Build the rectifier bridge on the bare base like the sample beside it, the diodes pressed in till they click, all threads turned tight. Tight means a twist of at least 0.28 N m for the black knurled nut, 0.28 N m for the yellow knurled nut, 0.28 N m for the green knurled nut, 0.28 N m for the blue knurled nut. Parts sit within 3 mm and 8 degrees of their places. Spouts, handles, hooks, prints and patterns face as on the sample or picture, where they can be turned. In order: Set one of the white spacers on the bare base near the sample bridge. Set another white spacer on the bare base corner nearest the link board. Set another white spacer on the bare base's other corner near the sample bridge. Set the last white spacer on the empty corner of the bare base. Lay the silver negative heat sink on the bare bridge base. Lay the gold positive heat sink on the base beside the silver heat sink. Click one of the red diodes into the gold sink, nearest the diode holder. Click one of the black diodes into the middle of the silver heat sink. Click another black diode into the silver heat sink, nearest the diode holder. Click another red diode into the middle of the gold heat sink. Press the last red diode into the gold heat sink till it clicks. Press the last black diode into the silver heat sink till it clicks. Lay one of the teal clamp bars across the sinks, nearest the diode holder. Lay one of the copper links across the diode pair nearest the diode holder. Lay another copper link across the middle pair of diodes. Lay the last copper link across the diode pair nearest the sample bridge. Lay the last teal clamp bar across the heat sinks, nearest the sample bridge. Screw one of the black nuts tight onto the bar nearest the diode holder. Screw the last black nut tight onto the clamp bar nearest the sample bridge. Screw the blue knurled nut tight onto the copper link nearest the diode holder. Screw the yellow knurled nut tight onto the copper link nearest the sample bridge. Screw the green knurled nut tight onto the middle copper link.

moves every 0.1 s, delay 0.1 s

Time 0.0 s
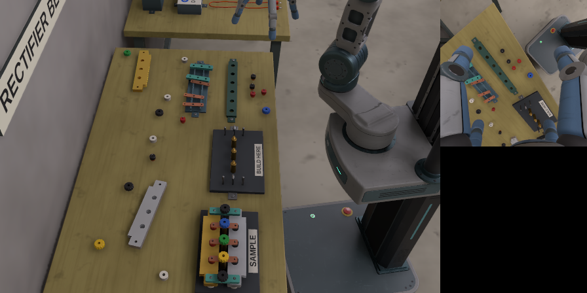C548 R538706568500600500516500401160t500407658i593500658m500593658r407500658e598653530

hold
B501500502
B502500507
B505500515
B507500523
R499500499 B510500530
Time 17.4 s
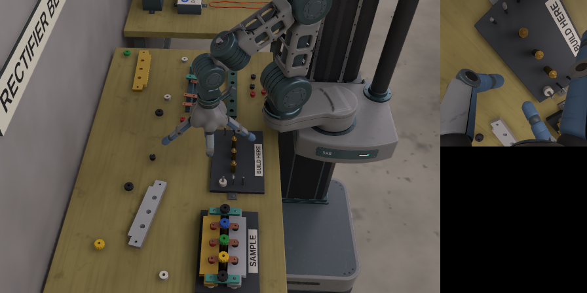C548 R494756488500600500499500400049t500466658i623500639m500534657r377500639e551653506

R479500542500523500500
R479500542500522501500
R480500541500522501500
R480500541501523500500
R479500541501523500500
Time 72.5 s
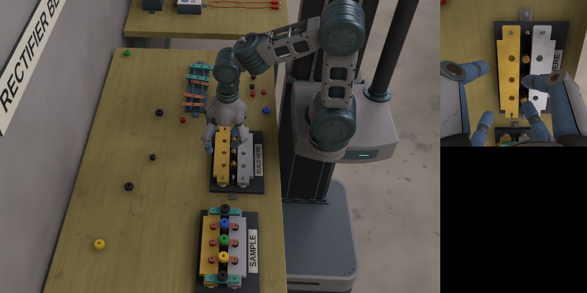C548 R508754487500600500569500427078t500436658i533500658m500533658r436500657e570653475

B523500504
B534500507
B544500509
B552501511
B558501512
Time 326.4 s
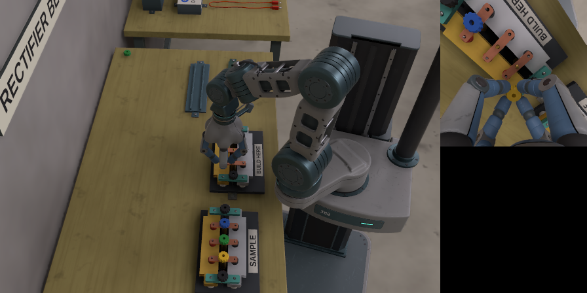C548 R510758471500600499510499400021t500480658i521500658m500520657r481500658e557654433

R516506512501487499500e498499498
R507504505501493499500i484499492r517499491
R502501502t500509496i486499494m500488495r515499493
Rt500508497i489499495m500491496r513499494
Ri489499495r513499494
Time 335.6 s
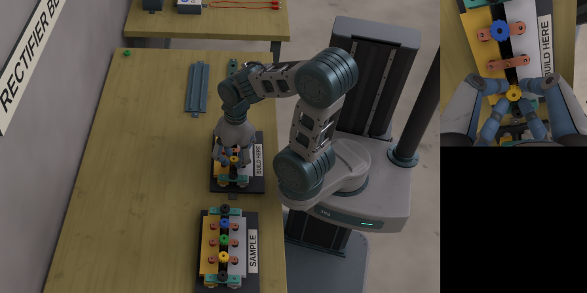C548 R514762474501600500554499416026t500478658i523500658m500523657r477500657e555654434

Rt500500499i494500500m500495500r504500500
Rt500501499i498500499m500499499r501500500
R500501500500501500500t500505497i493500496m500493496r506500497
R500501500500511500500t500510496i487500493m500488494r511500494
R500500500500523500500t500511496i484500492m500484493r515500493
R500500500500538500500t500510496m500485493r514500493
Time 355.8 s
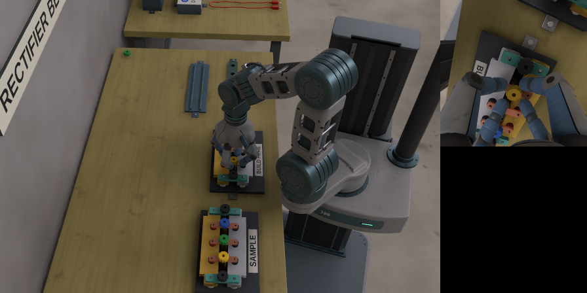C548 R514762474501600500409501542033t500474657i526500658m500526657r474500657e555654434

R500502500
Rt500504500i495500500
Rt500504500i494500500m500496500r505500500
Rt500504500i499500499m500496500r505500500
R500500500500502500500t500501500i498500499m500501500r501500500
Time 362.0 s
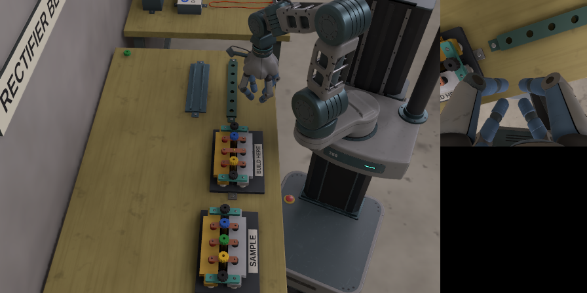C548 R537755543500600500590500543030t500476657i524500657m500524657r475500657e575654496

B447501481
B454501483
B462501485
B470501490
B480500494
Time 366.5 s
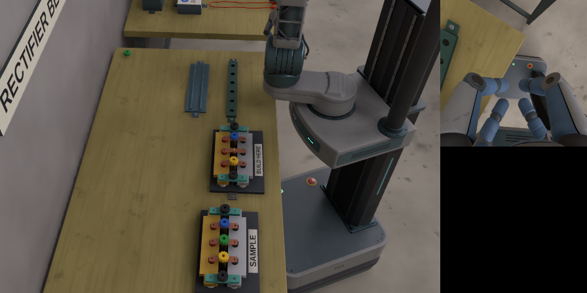C548 R558755599500600500595500469030t500476657i524500657m500524657r475500657e550654537

B504500487
B503500488
B503500490
B503500492
B503500492
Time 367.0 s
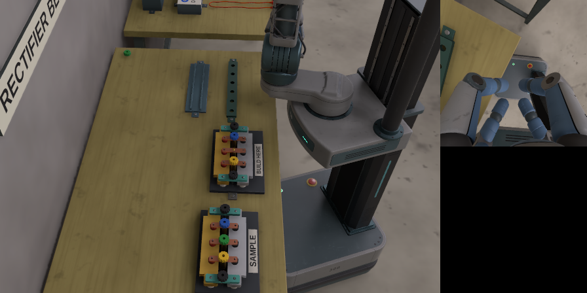C548 R559755601500600500594500465030t500476657i524500657m500524657r475500657e548654539

B502500493
B501500495
B501500497
hold
hold
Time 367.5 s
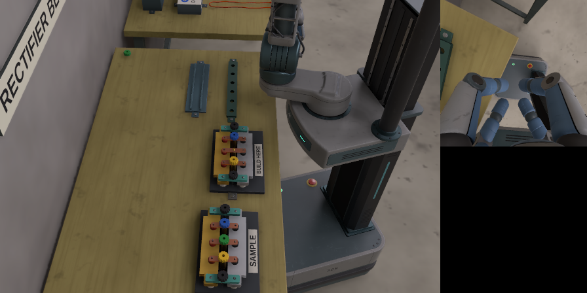C548 R560755601500600500593500463030t500476657i524500657m500524657r475500657e547654540

hold
hold
hold
hold
hold
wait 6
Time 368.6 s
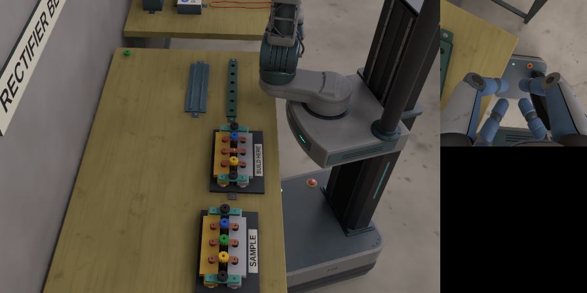C548 R560755601500600500593500463030t500476657i524500657m500524657r475500657e547654540

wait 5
R493501501500496500500t500498500i502500500m500502500r499500500
R484501502500490501500
R471502503500483502500
R460503504501476503500
R452504505501472503500
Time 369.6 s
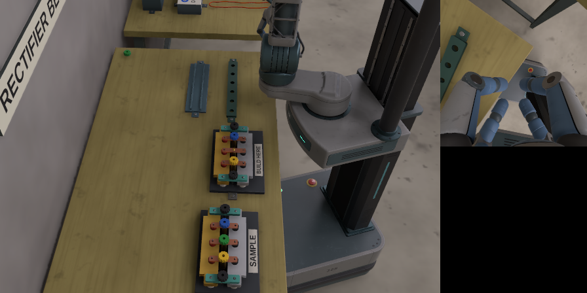C548 R548756603498600500599502486033t500474657i526500657m500526657r474500657e547654540

R449504506501472503500
R447504506502472503500
R447504506502472504500
R447504506502472504500
R448504506503472504500
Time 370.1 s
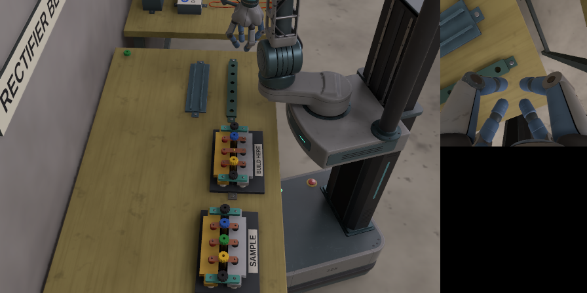C548 R519758606493600500592506539033t500474657i526500657m500526657r474500657e544655548

R448504506503472503500
R447503506503472503500
R447504506503472504500
R448504506504472504500
R448504506504472504500
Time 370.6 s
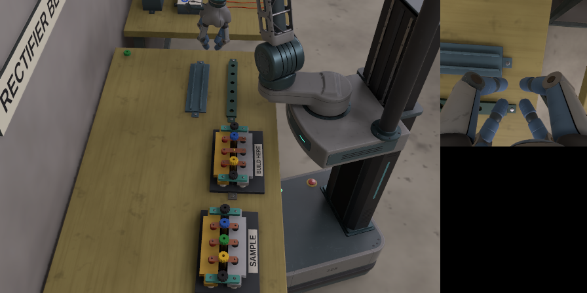C548 R491760609488599500559507580033t500474657i526500657m500526657r474500657e534659557

R448504506504472504500
R448504507505472503500
R448504507505472503500
R447504506505472504500
R448504507505473504500
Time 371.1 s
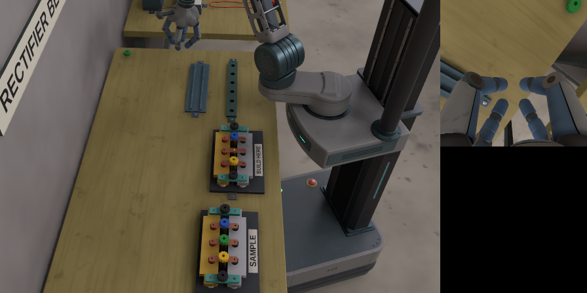C548 R462763612483599500510502600033t500474657i526500657m500526657r474500657e520667567

R448504507506473504500
R448504507506472504500
R448504507506472503500
R448506508507473503500
R451508507507474504500
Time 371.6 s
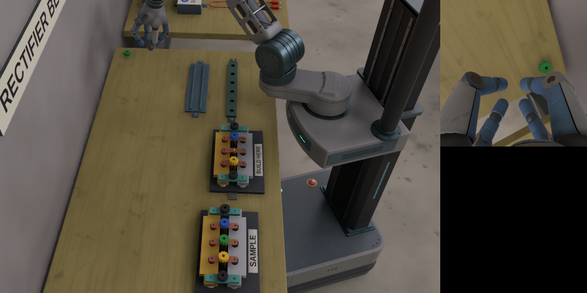C548 R433765615479598500459491591033t500474657i526500657m500526657r474500657e505683576

R456510506507475504500
R467509506505481503500
R479508505503488502500
R490504504502494502500
R497501501
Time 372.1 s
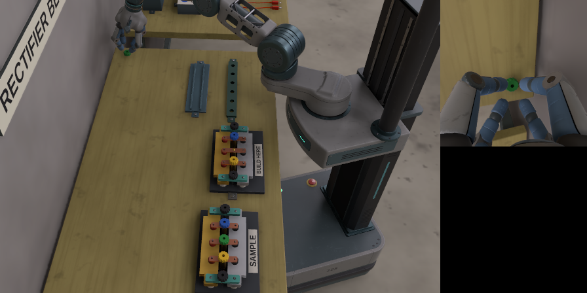C548 R418770617475597501434482573033t500474657i526500657m500526657r474500657e497700582

hold
hold
hold
hold
R500504498e498495498
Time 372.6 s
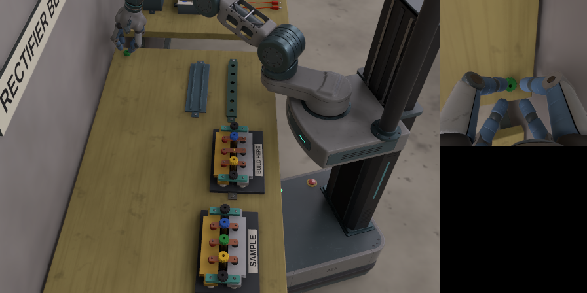C548 R418769617474597501434482573033t500474657i526500657m500526657r474500657e497699582

R500508497
R499509498
R500510500
R500507501
R500505500
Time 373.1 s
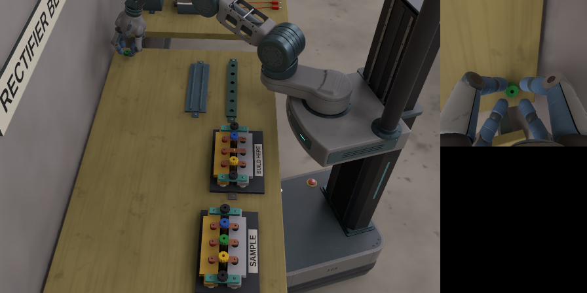C548 R418774616474597501434482573033t500474657i526500657m500526657r474500657e496699581

R500503499
R500502500
R500501500
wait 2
R500500500t500504500i496500500m500495500r504500500
hold
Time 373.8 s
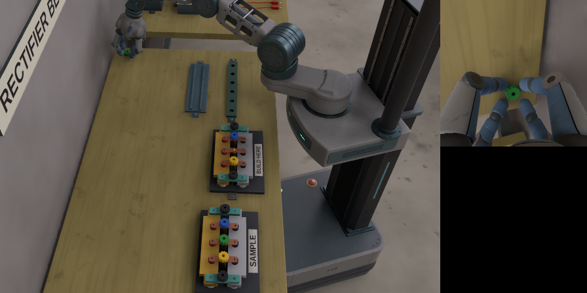C548 R418775616474597501434482573032t500475657i526500657m500525657r475500657e496699581

Rt500504500i496500500m500495500r504500500
Rt500504500i496500500m500495500r504500500
Rt500504500i496500500m500495500r504500500
Rt500502500i496500500m500498500r504500500
Rt500499500i495500500m500500499r499500500
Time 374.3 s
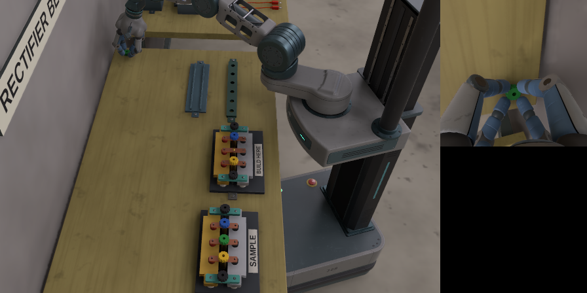C548 R418775616474597501434482573022t500479658i521500658m500520658r479500658e496699581

Rt500503498i497500498m500495497r504500498
Rt500505498i495500497m500492497r507500497
Rt500504499i497500498m500494498r506500498
R501500499r505500498
R503501498
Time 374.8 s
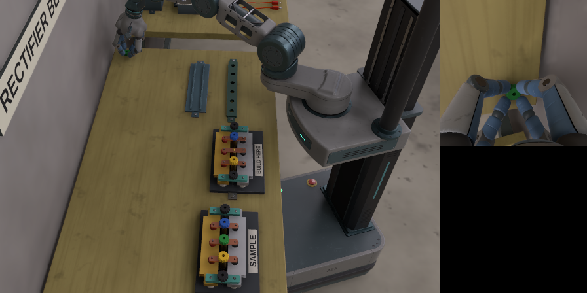C548 R418775616474597501434482573020t500480657i520500657m500519657r480500657e496699581

R506502497i496500498
R510502495
R513501494
R516501493i495500498m500494498r505500498
R518501492t500504498r506500497
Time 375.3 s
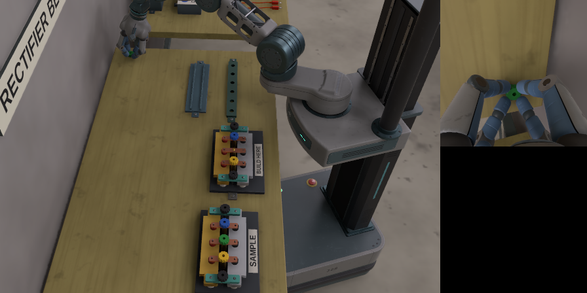C548 R423775613474596501434481573020t500480658i520500657m500519657r480500657e499690577

R518501491
R516501492
R514501493m500493497
R511501495
R507501497
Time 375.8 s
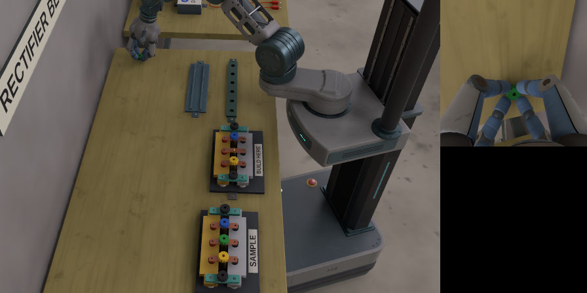C548 R431775609474596501434481573020t500480657i520500657m500519658r480500657e503682573

R504501498
hold
hold
hold
Rt500502499i497500499m500497499r503500499
Rt500501500i499500500m500499500r501500500
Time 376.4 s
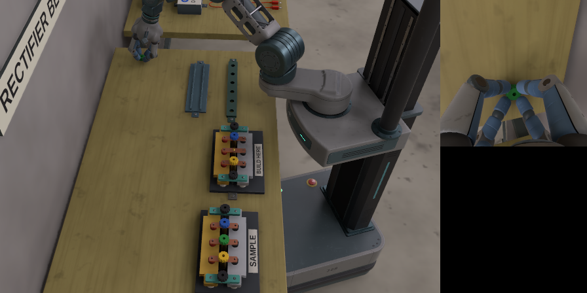C548 R432775609474597501434481573020t500480657i520500657m500519658r480500657e504681573

Rt500498500i502500500m500502500r498500500
Rt500496500i504500500m500504500r496500500
Rt500492500i508500500m500509500r492500500
Ri508500500m500510500
Rt500494500i505500500r493500500
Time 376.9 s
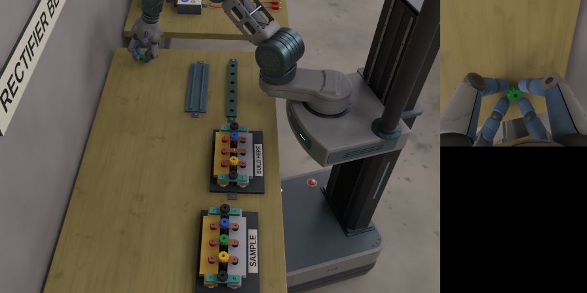C548 R432775609474597501434482573034t500474657i527500657m500527658r475500657e504681573

Rt500495501m500502500r494500501
R500500501m500499500r495500501
R500497501t500496501
R500495500500500499500r496500501
R499495500500500497500t500499500r500500501
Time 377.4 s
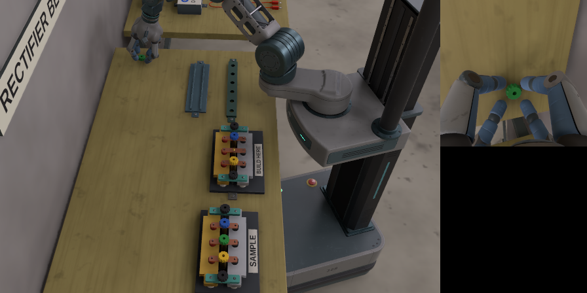C548 R433774609475597501434482573041t500469658i529500657m500529658r469500658e504681573

R498497500500500494500t500502500r502500500
R498497501500500490500
R498495501500500488500t500502500
R498494500500500487500
R498496500500500489500
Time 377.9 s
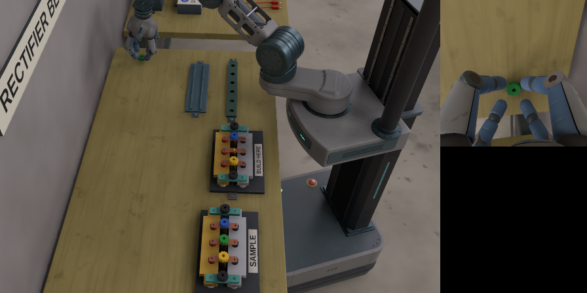C548 R432772609493600501432495573038t500471657i529500657m500529658r471500658e498689574

R498498499500500492500
R499498499500500496500
hold
hold
hold
hold
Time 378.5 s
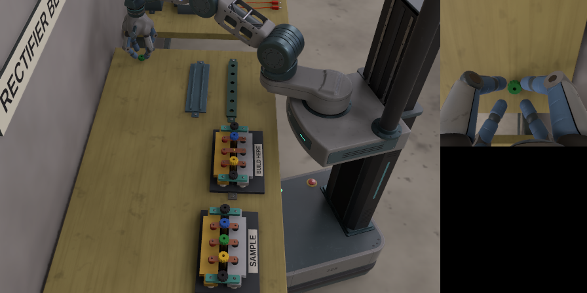C548 R432771609500600500432500573038t500471657i529500657m500529658r471500658e494695574

R500507500
R499513500499500500500
R499513500
R499508500
hold
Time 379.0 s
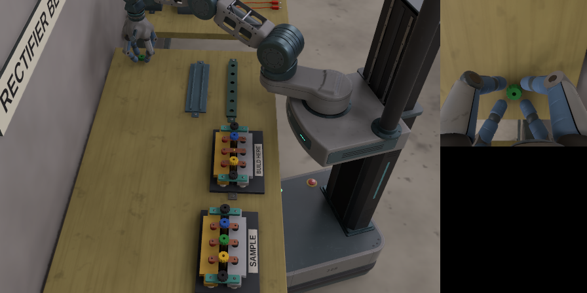C548 R432776609500600499432500573038t500471657i529500657m500529658r471500658e494697575

R500501499
hold
hold
R500500500t500505500i495500500m500495500r505500500
R500501500
R500501500501500499500t500505500i495500500m500494500r505500500
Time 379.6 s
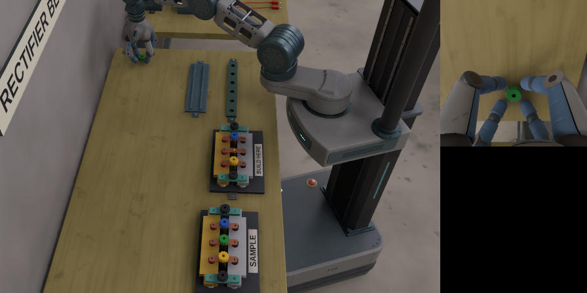C548 R432776609500600500432500573034t500474658i527500657m500526658r473500658e494697575

Rt500505500i495500500m500494500r505500500
R500500499500500500500t500505500i495500500m500494500r505500500
Rt500505500i495500500m500494500r505500500
Rt500500499i499500500m500500499r506500500
R500500500t500504497i494500497m500493496r506500497
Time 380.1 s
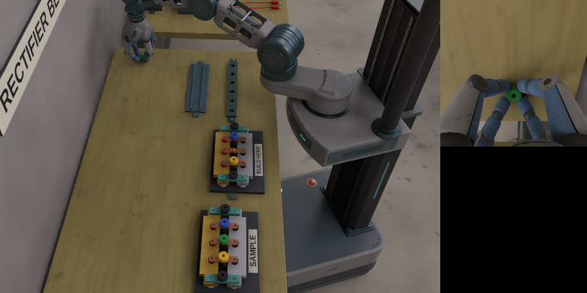C548 R432776609500600500432500573023t500479658i522500658m500521659r479500658e494697574

R500496500t500508496i488500494m500487493r511500494
R500491500t500511495i483500491m500482491r515500491
R500483500i484500492m500483492
R501477499500499500500r514500493
R504471494500495500500i485500493
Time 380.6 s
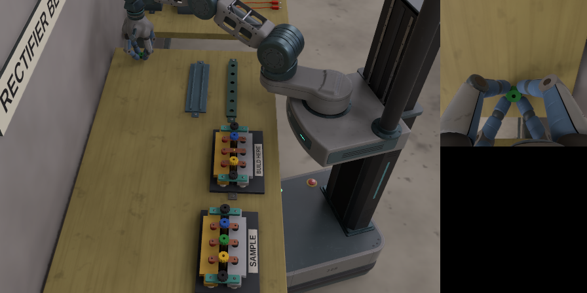C548 R432771609500600500432500573021t500480657i520500657m500520657r480500657e494695574

R509468487500488500500
R517468475500478500500
R524471465500470500500
R528478458500466499500
R531486455500465499500
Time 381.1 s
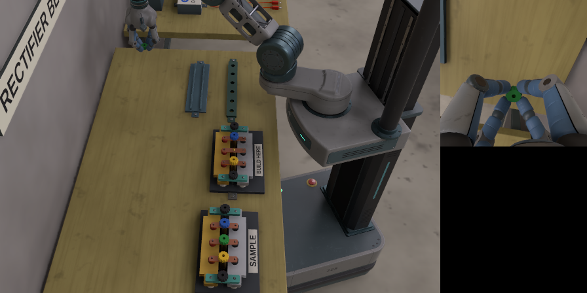C548 R440755597499600500410499543021t500480657i520500657m500520657r480500657e505673562

R531493454500464499500
R531497454500464499500
R531499453500464499500
R532500454500464499500
R532500454500464499500
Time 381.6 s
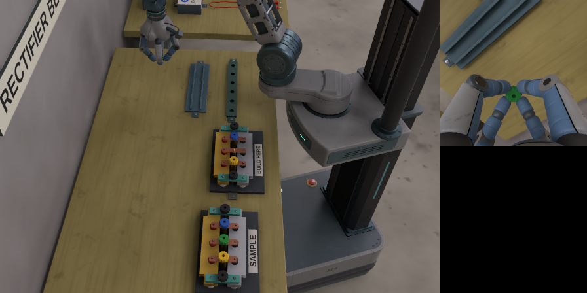C548 R457752572499600501403499477021t500480657i520500657m500520657r480500657e522658547

R531500454499465499500
R531500454499465499500
R531500454500464499500
R531500455500464499500
R530500455500465499500
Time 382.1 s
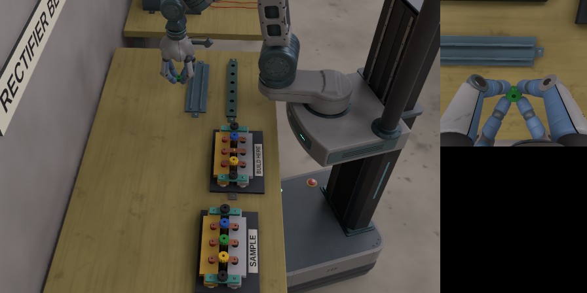C548 R474752547499600501438500421021t500480657i520500657m500520657r480500657e539653536

R531499455500465499500
R531499454500465499500
R531500454499465499500
R531500454499464499500
R531500455500464499500
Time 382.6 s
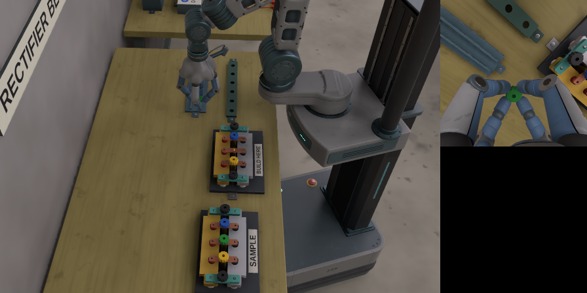C548 R490752522499600500500500400021t500480657i520500657m500520657r480500657e555653533

R530501455500465499500
R530504454499465499500
R530506455499465499500m501484493e502501503
R528510458500466500500e488499508
R525513463500468500500e479497505
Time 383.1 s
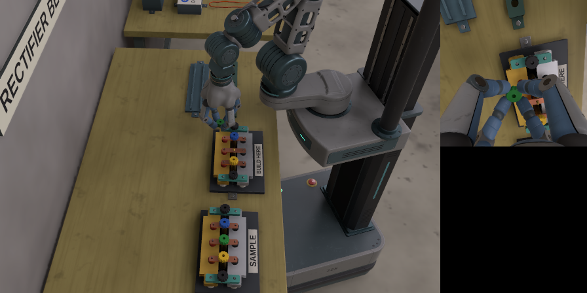C548 R507754498499600500562501422021t500480657i520500657m500520657r480500657e558654534

R519513472499475499500e481497499
R513509481499484499500e486497496
R506505491499492500500e492498498
Re497499500
R500500500
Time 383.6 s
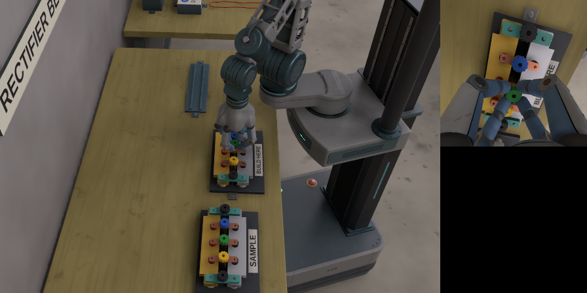C548 R515759487499600500585501447021t500480657i520500657m500520658r480500657e551653533

hold
hold
R499502500t500509496i484500492m501484492
R498504500
R499504500e494500499
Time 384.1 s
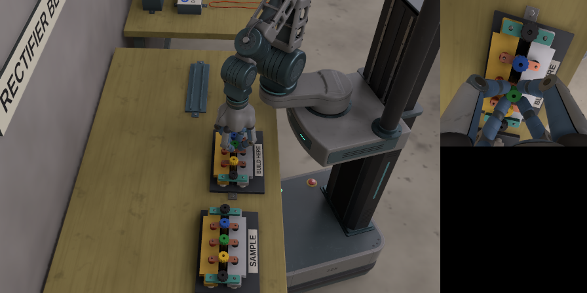C548 R514760486500600500585500447021t500480657i520500657m500520658r480500657e551653532

R500503500m501484492e494500501
R500503500m501484492e495500500
R500503500m501484492e495500500
R500503500m501484492e495500500
R500503501m501484492e496500499
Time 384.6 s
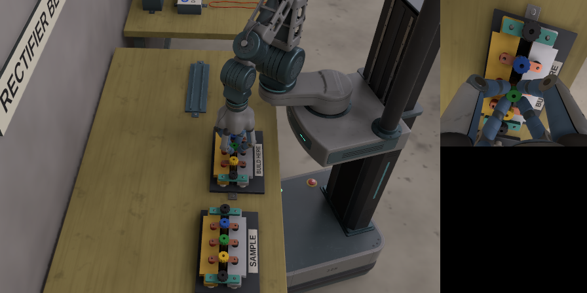C548 R514762486500600500585500447021t500480657i520500657m500520658r480500657e548652533

R500503500m501484492e498500499
R500501500m501484492
Rm501485492
Rm502484492
R500501500500501500500m502484492
R500501500500510500500m502484492
R500501500500521500500m502485492e495500503
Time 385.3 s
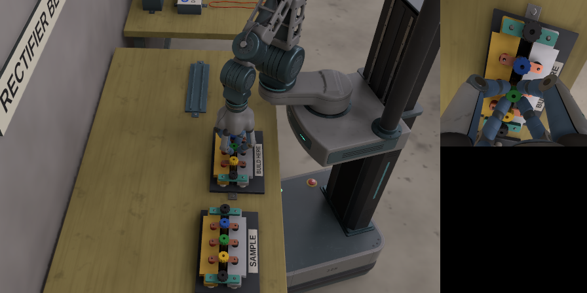C548 R514763486500600500584500445021t500480657i520500657m500520657r480500657e548652532

R500501500500537500500m502485492e491500506
R500500500499550500500m502485493e490501507
R500501500499556500500m502484492
R500501500499556499500m502484493e497501503
R500501500500556499500m502484492
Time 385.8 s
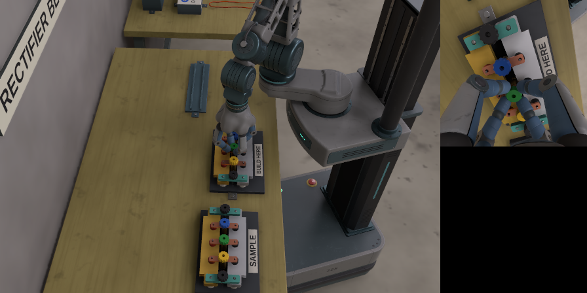C548 R514763487499600499518500402021t500480657i520500657m500520657r480500657e544653535

R500500500500557500500m502485493
R500501500500557500500i484499492m502484492e499501501
R500500500499557500500i484499492m502484492
R500500500499556500500m502485493r515499493
R500501499500556499500i484499492m502484492
